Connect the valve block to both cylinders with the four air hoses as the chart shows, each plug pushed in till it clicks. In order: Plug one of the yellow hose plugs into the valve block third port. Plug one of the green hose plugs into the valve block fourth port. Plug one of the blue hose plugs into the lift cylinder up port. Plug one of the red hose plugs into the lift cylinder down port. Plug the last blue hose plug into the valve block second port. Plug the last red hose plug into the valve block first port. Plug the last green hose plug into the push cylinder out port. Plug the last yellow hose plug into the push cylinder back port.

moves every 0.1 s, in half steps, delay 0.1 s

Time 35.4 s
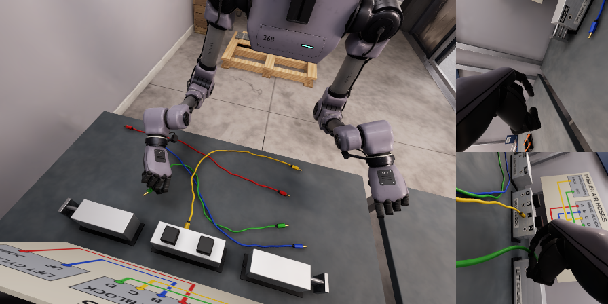C553 R458650322461576448562480424002t513534608i522556610m505545563r488543555l472541551e487632438 L629633308554579470532514594011t516472609i523435609m505457574r489460566l473462560e619634414

R554524477498458494500
R545526477499460496500
R539528475499460496500
R530530473499462496500
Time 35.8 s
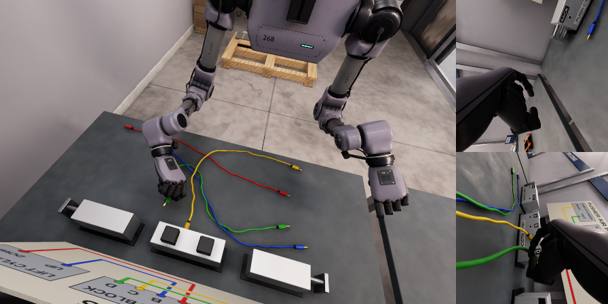C553 R471655317480576438581478446002t513534608i522556610m505545563r488543555l472541551e486632433 L629633308554579470532514594011t516472609i523435609m505457574r489460566l473462560e619634414

R515526467499474496500
R506522461499486498500
R503514466499494498500t506514494i499486490
R498506478t506515493i499485489
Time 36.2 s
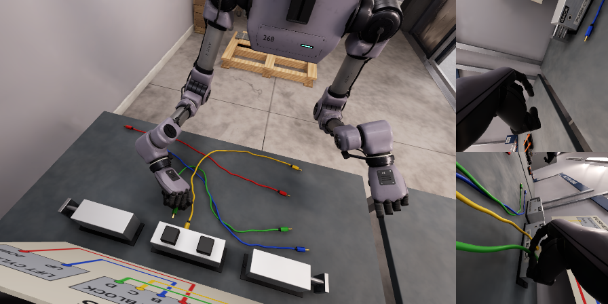C553 R476661310494576435590476463002t513534608i522556610m505545563r488543555l472541551e483630424 L629633308554579470532514594011t516472609i523435609m505457574r489460566l473462560e619634414

R495502491t506514494i499486490
Rt504509496i499490493
Rt504507498i499492495
hold
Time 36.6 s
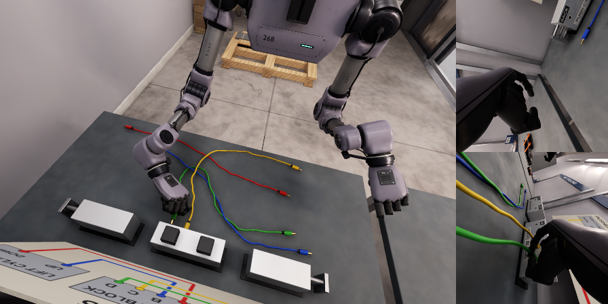C553 R475661307495576435590475464002t515534608i522556610m505545563r488543555l472541551e483629420 L629633308554579470532514594011t516472609i523435609m505457574r489460566l473462560e619634414

Rt503507497
hold
hold
hold
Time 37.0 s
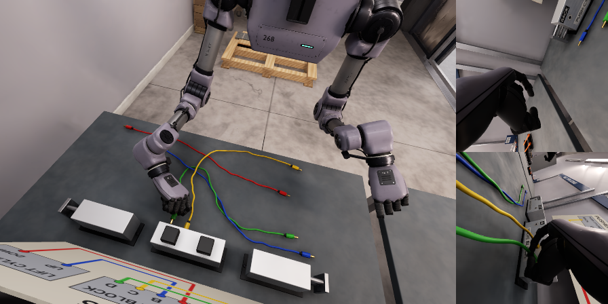C553 R475661307495576435590475464003t516533609i522556610m505545563r488543555l472541551e483629420 L629633308554579470532514594011t516472609i523435609m505457574r489460566l473462560e619634414

hold
hold
hold
hold
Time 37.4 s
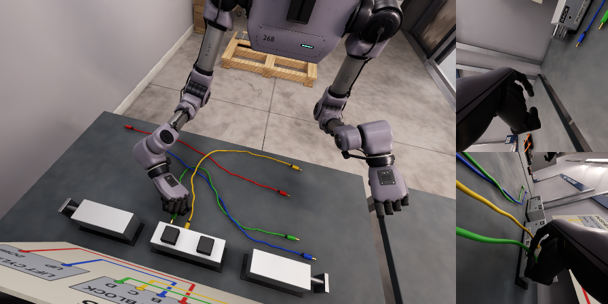C553 R475661307495576435590475464002t516533608i522556610m505545563r488543555l472541551e483629420 L629633308554579470532514594011t516472609i523435609m505457574r489460566l473462560e619634414

hold
Rt502509497
R501500496t502510496i499491494
R500498492i499490494
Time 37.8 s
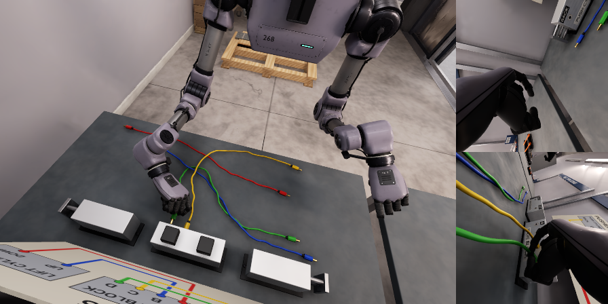C553 R475661307495576435590475464002t516533609i522556610m505545563r488543555l472541551e483629420 L629633308554579470532514594011t516472609i523435609m505457574r489460566l473462560e619634414

R499498490
R498498492
R498498494
R498498494
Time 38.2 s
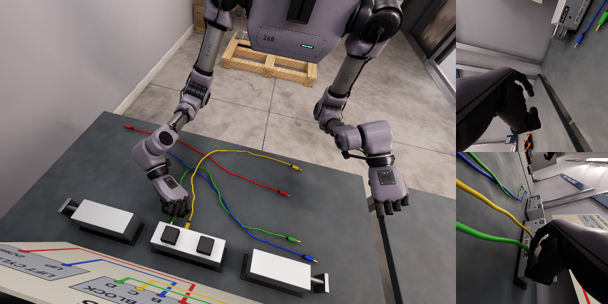C553 R475661305495576435590475464002t516533608i522556610m505545563r488543555l472541551e483629418 L629633308554579470532514594011t516472609i523435609m505457574r489460566l473462560e619634414

R498500492
R498500492
R500498492
R500496492
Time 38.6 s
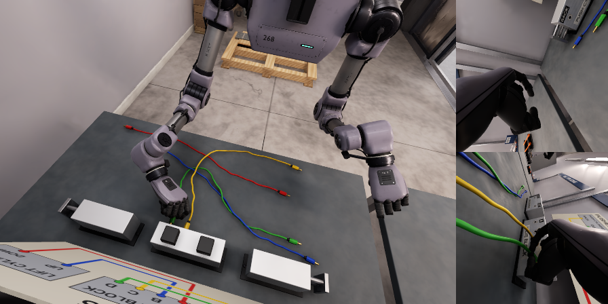C553 R475661304495576435590475464002t516533608i522556610m505545563r488543555l472541551e483628417 L629633308554579470532514594011t516472609i523435609m505457574r489460566l473462560e619634414

R498496492t502511495i499489493
R498498492t502513494i499487491
Rt502515493i499486490
Rt503517492i499484489
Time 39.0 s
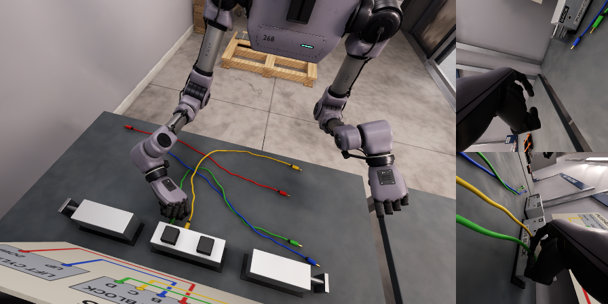C553 R474661303495576435590475464002t516533608i522556609m505545563r488543555l472541551e483628416 L629633308554579470532514594011t516472609i523435609m505457574r489460566l473462560e619634414

R498498494t503519490i499482487
Rt503521489i498481486
hold
hold
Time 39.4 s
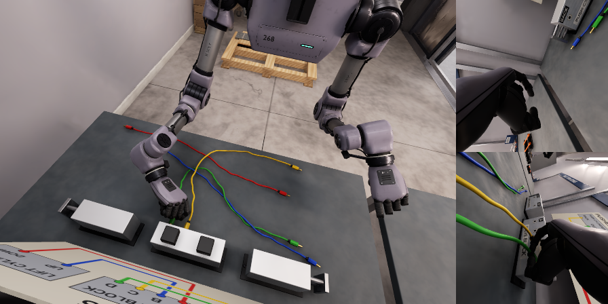C553 R474661303495576435590475464002t516533608i522556609m505545563r488543555l472541551e483628416 L629633308554579470532514594011t516472609i523435609m505457574r489460566l473462560e619634414

R498498494496500501500t504522488i499480484
R498498492490502503500t504523487i498479483
R498498492488504503500
R497496490488504501500
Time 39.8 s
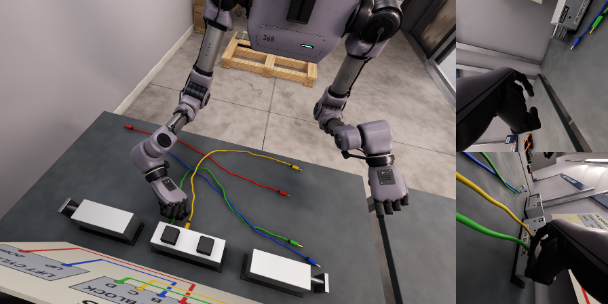C553 R474661303494574433590475464002t515533608i522556609m505545563r488543555l472541551e483628417 L629633308554579470532514594011t516472609i523435609m505457574r489460566l473462560e619634414

R496494487
R495494483496500501500
R497494482
R496492478
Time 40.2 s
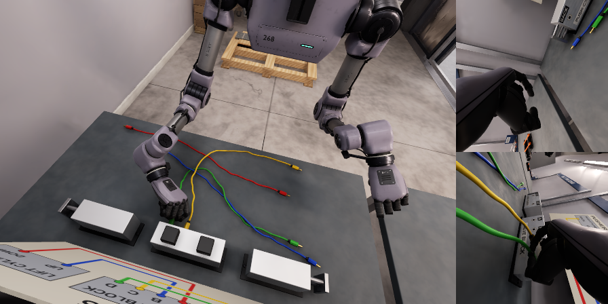C553 R474661302492571430590474464002t515533608i522556609m505545563r488543555l472541551e483628417 L629633308554579470532514594011t516472609i523435609m505457574r489460566l473462560e619634414

R493492475
R492492471
R491492469
R491492469
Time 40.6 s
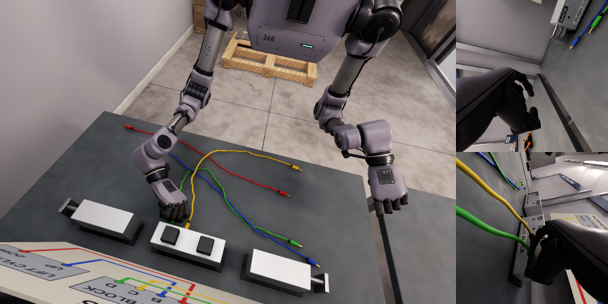C553 R474661301493571430590474464002t516533608i522556609m505545563r488543555l472541551e483628416 L629633309554579470532514594011t516472609i523435609m505457574r489460566l473462560e619634414

R492492473
Rt504524487i499479485
hold
hold
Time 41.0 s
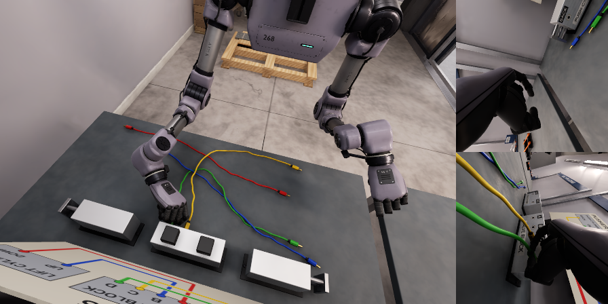C553 R474661299493571430590474464003t516533608i522556609m505545563r488543555l472541551e483627414 L629633309554579470532513594011t516472609i523435609m505457574r489460566l473462560e619634414

hold
R496496487
R496498495
R499500502
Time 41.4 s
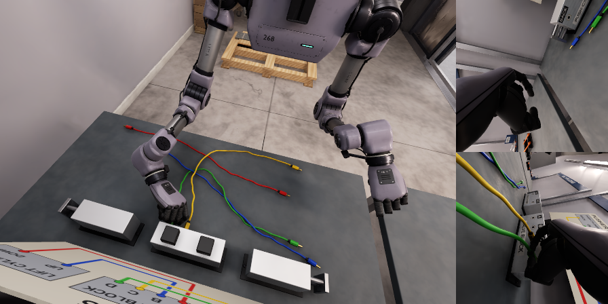C553 R474661300492570429590474464003t516533608i522556609m505545563r488543555l472541551e483627414 L629633309554579470532514594011t516472609i523435609m505457574r489460566l473462560e619634414

R501502510
R503504510
Rt504521488i498480485
Rt506523486i499478482
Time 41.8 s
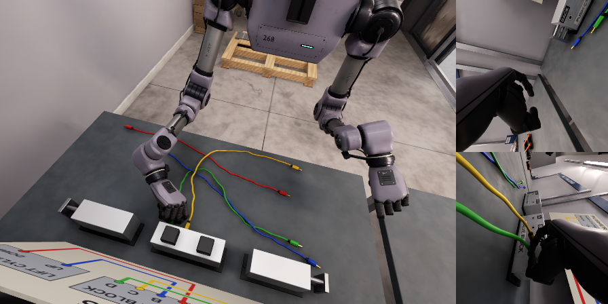C553 R473661300492570429590474464002t514534608i522556610m505545563r488543555l472541551e483628417 L629633308554579470532514594011t516472609i523435609m505457574r489460566l473462560e619634414

hold
Rt505518490i499483487
R503502503t502506497i500493496
R501502502t500499500i500501500
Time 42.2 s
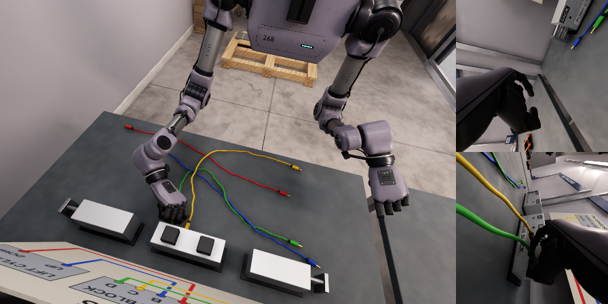C553 R473661300492570429590474464001t513534608i522556610m505545563r488543555l472541551e483628417 L629633308554579470532514594011t516472609i523435609m505457574r489460566l473462560e619634414

hold
Rt500499500i500501500
R501502502499500498500t500499500i500501500
Rt500497500i500503500
